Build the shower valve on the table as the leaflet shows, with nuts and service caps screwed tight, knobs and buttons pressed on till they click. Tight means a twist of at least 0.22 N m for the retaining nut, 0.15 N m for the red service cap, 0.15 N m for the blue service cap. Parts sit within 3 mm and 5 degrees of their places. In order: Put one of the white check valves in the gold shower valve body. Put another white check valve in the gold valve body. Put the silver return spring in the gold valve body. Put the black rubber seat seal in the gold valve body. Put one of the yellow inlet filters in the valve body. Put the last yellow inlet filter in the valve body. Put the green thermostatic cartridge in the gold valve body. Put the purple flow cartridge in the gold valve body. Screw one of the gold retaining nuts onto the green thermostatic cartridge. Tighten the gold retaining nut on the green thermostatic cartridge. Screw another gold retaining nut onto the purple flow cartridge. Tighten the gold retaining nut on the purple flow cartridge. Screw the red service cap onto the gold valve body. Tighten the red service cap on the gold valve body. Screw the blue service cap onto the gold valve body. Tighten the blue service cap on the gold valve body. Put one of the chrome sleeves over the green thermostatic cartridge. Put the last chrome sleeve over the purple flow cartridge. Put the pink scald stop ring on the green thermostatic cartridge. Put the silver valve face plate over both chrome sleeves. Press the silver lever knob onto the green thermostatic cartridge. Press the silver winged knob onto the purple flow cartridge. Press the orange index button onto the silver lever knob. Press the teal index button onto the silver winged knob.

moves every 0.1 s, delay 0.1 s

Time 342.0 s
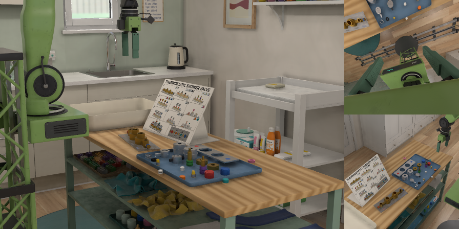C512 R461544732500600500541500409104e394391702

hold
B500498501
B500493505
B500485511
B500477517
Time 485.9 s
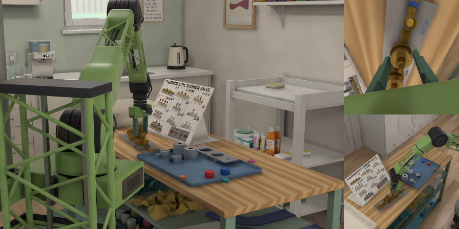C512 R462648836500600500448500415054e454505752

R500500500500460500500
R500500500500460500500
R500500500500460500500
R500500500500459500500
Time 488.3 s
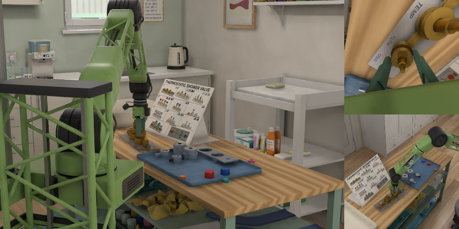C512 R462648836500600500504500600054e454505752

R500500500500460500500
R500500500500460500500
R500500500500460500500
R500500500500460500500
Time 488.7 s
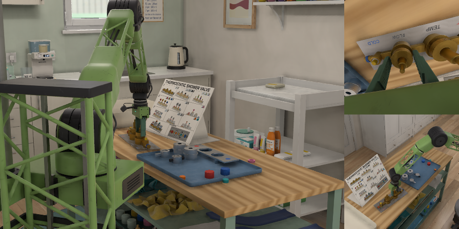C512 R462648836500600500446500584054e454505752

R500500500500460500500
R500500500500460499500
R500500500500462499500
R500500500500476500500
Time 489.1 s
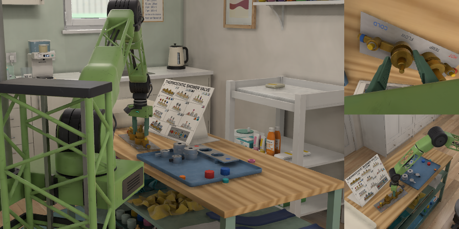C512 R462648836500600500408500539054e454505752

hold
hold
R500500500500500500483
hold
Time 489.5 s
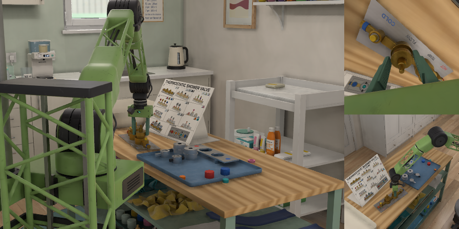C512 R462648836500600500403500526054e454505752

hold
hold
hold
hold
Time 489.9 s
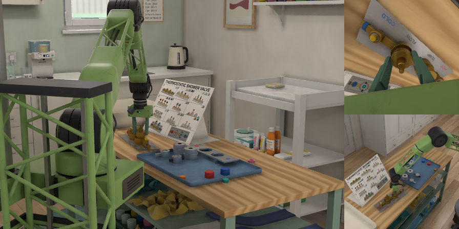C512 R462648836500600500403500525048e454505752

R500500500500503500500
R500500500500518500500
R500500500500533500500
R500500500500540500500
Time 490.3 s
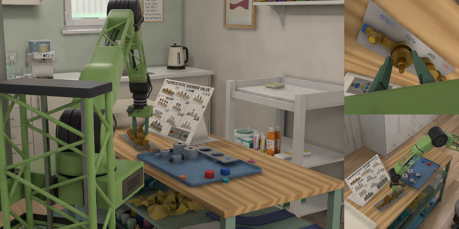C512 R462648836500600500409500542048e454505752

R500500500500541500500
R500500500500541500500
R500500500500542500500
R500500500500542500500
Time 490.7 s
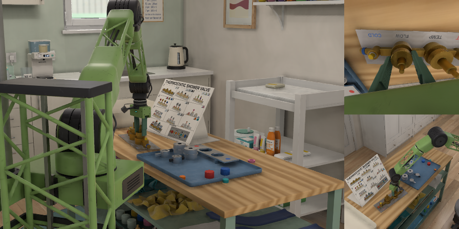C512 R462648836500600500451500587048e454505752

R500500500500541500500
R500500499500541500500
R500500499500542500500
R500500499500542500500
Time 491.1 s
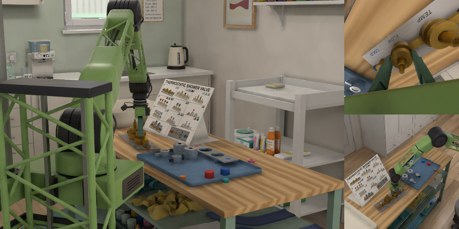C512 R462648836500600500511500599048e454506752

R500500499500541500500
R500500499501541500500
R500500499501541500500
R500500499500542500500
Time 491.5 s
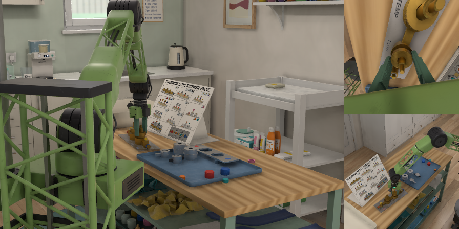C512 R462648837500600500567500574048e454506752

R500500498500542500500
R500500498500541500500
R500500498500541500500
R500500498500541500500
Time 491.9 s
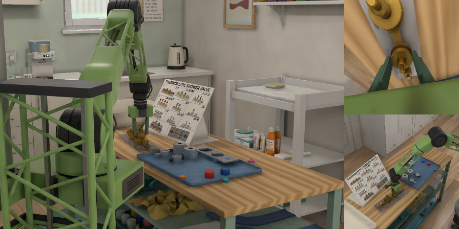C512 R462648837500600501598500521048e454505752

R500500498499542500500
R500500498499542500500
R499500498500541500500
R499500498500541500500
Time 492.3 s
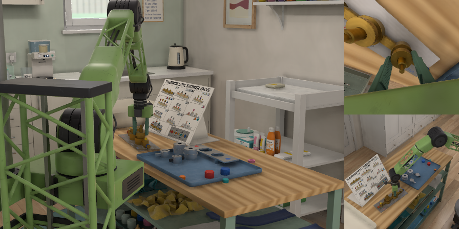C512 R462648837500600500591500460048e454505752

R499500498500541501500
R499500498499542501500
R499500498500542501500
R499500499500541501500
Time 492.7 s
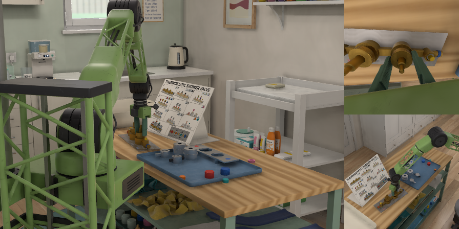C512 R462648836500600500550500414048e454506752

R499500499500541501500
R499500499500541500500
R499500499500541500500
R499500499500542500500
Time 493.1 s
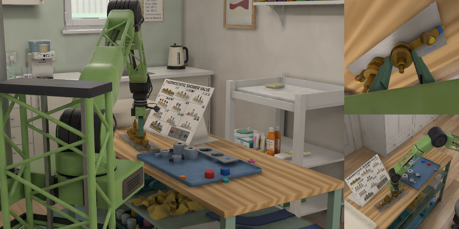C512 R462648836500600500491500400048e454506752

R499500499500542500500
R499500499500541500500
R499500500500541500500
R499500500501541500500
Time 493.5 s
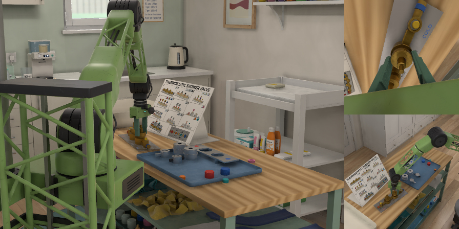C512 R462648836500600500434500425048e454506752

R499500500501542500500
R499500500501542500500
R499500500500538500500
R499500500500524500500
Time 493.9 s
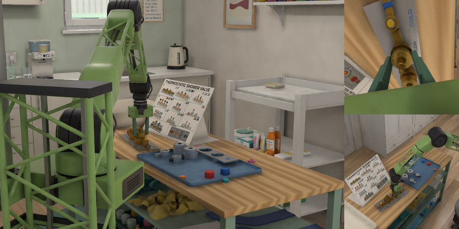C512 R462648836500600500403500477048e454506752

hold
hold
hold
R500500500500500500510
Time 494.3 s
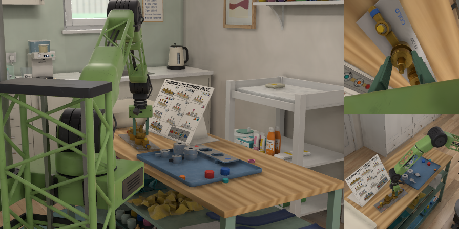C512 R462648836500600500400500491048e454506752

R500500500500500500506
hold
hold
R500500500500490500500
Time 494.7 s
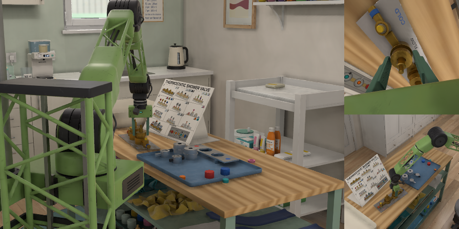C512 R462648836500600500400500491054e454506752

R500500500500474500500
R500500500500463500500
R500500500500459500500
R500500500500459500500
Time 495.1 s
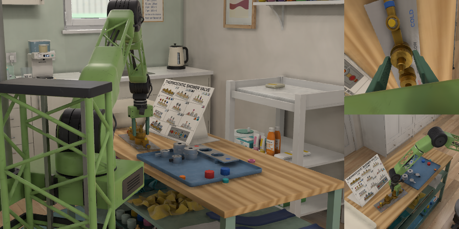C512 R462648836500600500416500446054e454506752

R500500500500459500500
R500500500500459500500
R500500500500459500500
R500500500500459500500
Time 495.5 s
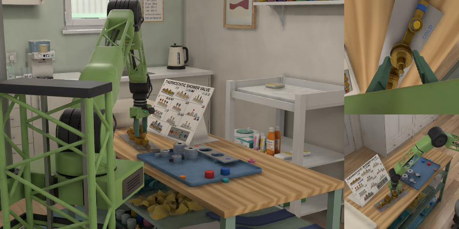C512 R462648836500600500463500407054e454506752

R500500500500459500500
R500500500500459500500
R500500500500459500500
R500500500500459500500
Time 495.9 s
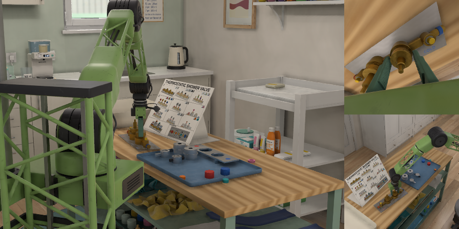C512 R462648836500600500524500403054e454506752

R500500500500459500500
R500500500500459500500
R500500500500459500500
R500500500500459500500
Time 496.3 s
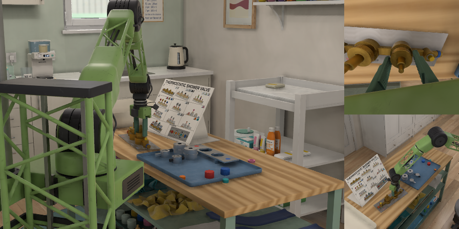C512 R462648836500600500576500435054e454506752

R500500500500459500500
R500500500500459500500
R500500500500459499500
R500500500500459499500
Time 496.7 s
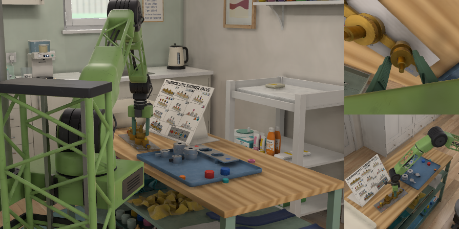C512 R462648836500600500600500491054e454505752

R499500500500459500500
R500500500500459500500
R500500500500459500500
R500500500500468500500
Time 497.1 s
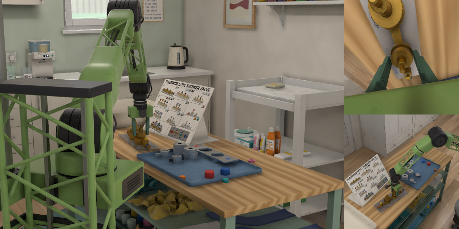C512 R462648836500600500586500551054e454505752

R500500500500485500500
hold
hold
R500500500500500500483
